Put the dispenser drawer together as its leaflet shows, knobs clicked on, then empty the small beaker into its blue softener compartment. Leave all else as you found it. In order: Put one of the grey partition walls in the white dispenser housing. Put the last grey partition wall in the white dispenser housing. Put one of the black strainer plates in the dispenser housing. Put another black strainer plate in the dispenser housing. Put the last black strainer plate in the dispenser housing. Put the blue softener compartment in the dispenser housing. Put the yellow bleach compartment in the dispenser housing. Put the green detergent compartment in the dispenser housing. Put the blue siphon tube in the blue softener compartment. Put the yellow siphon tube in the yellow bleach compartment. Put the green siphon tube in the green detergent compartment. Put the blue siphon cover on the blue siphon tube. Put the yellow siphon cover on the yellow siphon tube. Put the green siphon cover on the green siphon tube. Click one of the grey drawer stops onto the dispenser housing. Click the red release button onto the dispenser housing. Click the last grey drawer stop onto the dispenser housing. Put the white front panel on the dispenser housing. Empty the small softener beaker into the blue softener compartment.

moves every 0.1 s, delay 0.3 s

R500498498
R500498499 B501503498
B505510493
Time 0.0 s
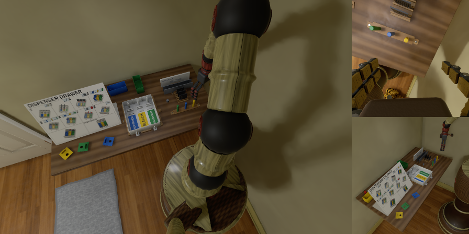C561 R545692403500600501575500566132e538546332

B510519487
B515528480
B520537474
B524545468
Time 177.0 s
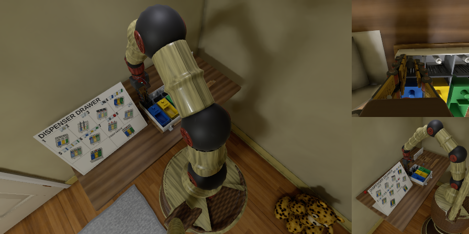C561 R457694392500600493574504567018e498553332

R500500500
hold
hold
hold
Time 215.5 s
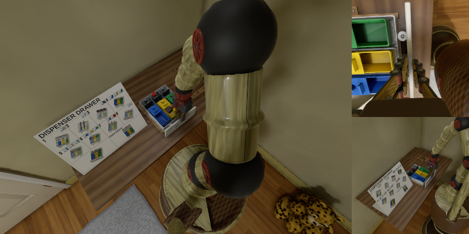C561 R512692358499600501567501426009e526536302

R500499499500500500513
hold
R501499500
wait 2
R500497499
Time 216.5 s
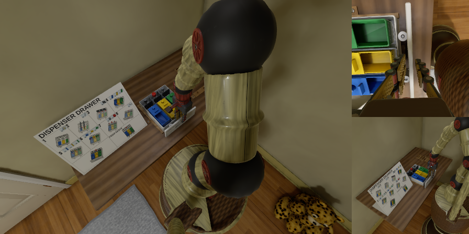C561 R512692358499600501567501426022e526536302

R487484514497500503540
R479491521495500505540
R470494532493500508532
R462494540491500510500
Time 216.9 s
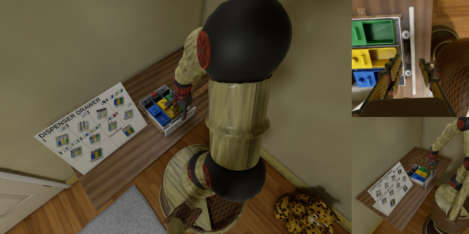C561 R510684360498600499567501426045e527533297

R457494546490500512500
R455493548489500513500
R454492549489500513500
R453492549490500513500
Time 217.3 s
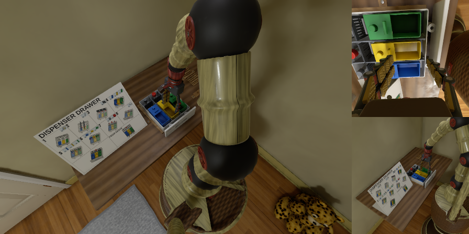C561 R496681374486598488567500426081e523536311

R452493548490500514500
R451493547490501514500
R448493542489501514500
R444492535489500514500
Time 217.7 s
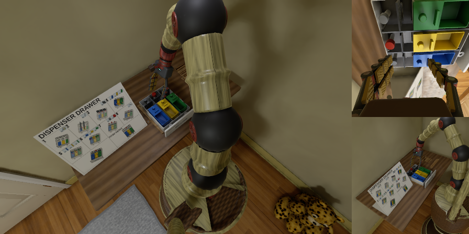C561 R476679395470591472568499426081e518547333

R439493521489501514500
R435494506489501513500
R434495489490501513500
R436496477491501512500
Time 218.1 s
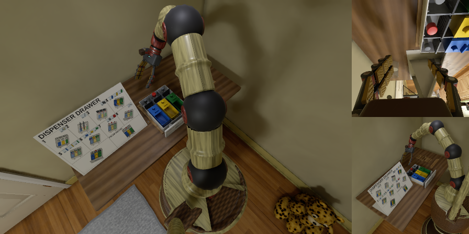C561 R453676411454578457568500427082e511564353

R440497470492501510500
R444498468493501509500
R453502472494501508500
R464509477495501506500
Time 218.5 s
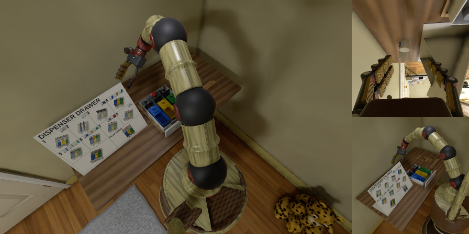C561 R427675406443562447568500427081e501575360

R476519484496501504500
R486525490497501503500
R494525495
R498517498
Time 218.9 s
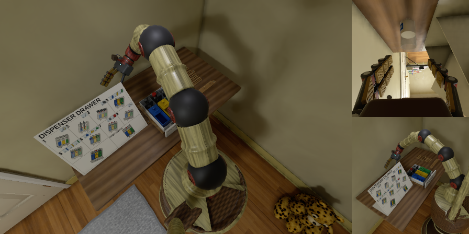C561 R408678396437552442568500427081e492580360

R501508499
hold
hold
hold
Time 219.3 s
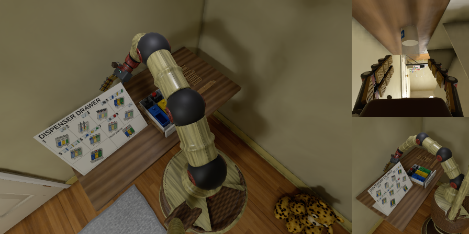C561 R405687395436550441568500426081e488587361

R497507495500500500488
R493515491500500500481
R488525486
R486529485
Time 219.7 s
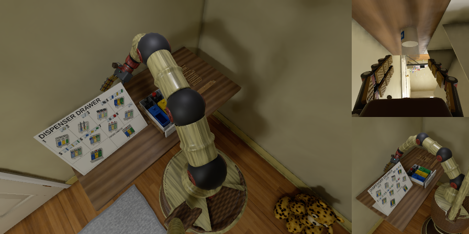C561 R405688395436550442567500426081e488587362

R487526486
R490517489
R495507494
R500501497501500500500
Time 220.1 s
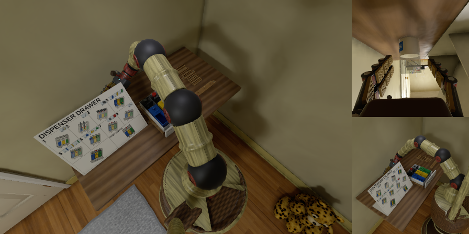C561 R400699389436550441568499426078e484593362

hold
R501498499500500500483
hold
hold
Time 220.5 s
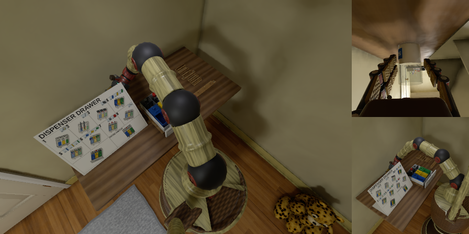C561 R398703387436550441568500426062e482596362

hold
hold
hold
hold
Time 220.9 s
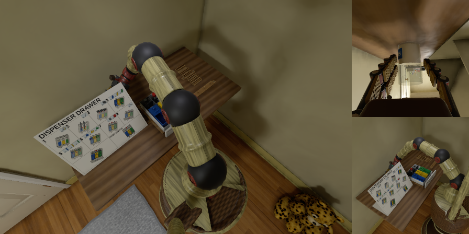C561 R398703387436550441568500426059e482596362

hold
R501499499500500500494
hold
hold
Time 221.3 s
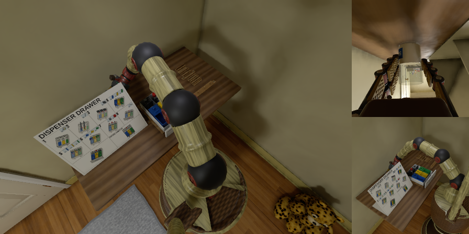C561 R398703387436550441568500426050e482596362

hold
hold
hold
hold
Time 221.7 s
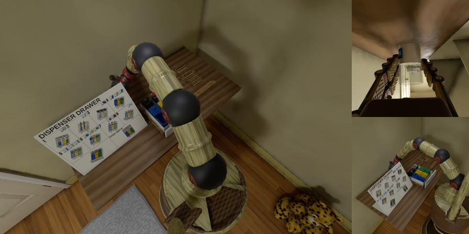C561 R398703387436550441568500426050e482596362

hold
hold
R501490500
R502481501
R508473506
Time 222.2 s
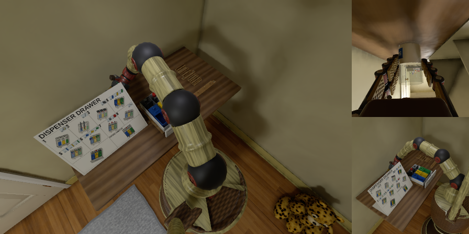C561 R398703387436550441568500426050e482596362

R516472511500498500500
R526470520500497500500
R534467527500497500500
R541463532500497501500
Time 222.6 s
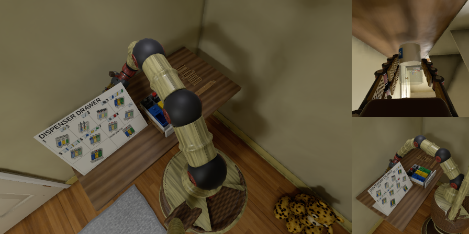C561 R401695389436550441568500426050e484592361

R545460532500495501500
R548460527500493500500
R550463517499490500500
R550469502499486500500
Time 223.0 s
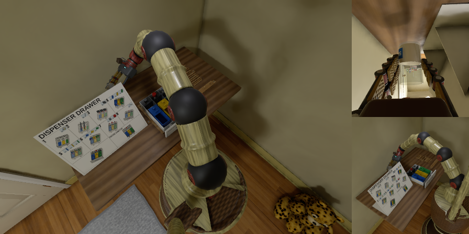C561 R415681401438550439571501429050e492587364

R550475487500481500500
R549483469500477500500
R548488456500474499500
R545493447499472499500
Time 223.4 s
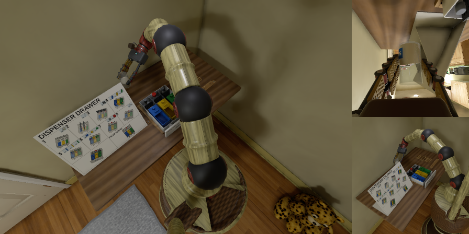C561 R435668406449550430581501442050e500584366

R543496444499471500500
R542499443499472500500
R540498445500473499500
R535498451500476499500
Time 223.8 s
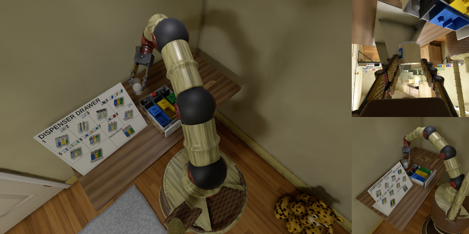C561 R455664388478550416597500474050e502576362

R529500460500480500500
R521509472500486500500
R514517482499490500500
R506527490499494501500
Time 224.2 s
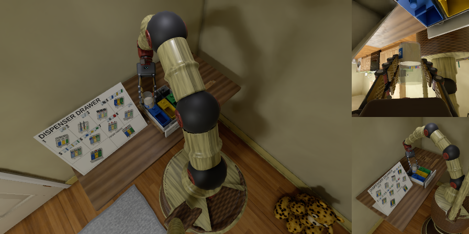C561 R471664367508550414600500510050e500566352

R501532495499496504500
R498528497498494510500
R497520496497491516500
R496513495497489519500
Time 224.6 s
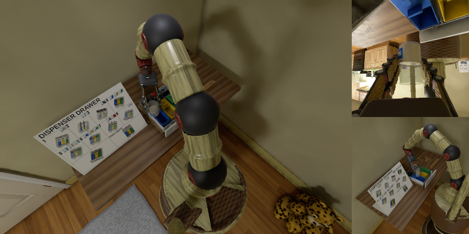C561 R476673361519549415597501522050e497566350

R496509494497489520500
R496507494496488521500
R497506495495488521500
R497506495496489519500
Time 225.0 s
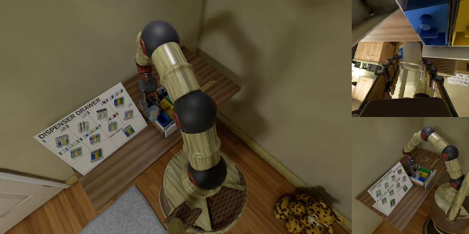C561 R474682359519550415590525535050e495572352

R498506496497491516500
R499504497498494512500
R500502498499496508500
R500500499499498504500
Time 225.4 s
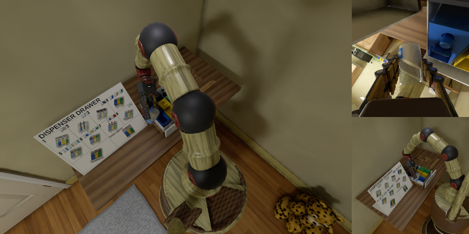C561 R473685357519550415572551546050e493574352

hold
hold
hold
R500497497499496507500
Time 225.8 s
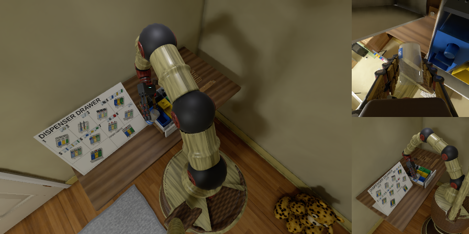C561 R473687357518550415564559549050e493575353

R500496496498492513500
R500496496497491515500
R501496496496491515500
R501497497496492514500
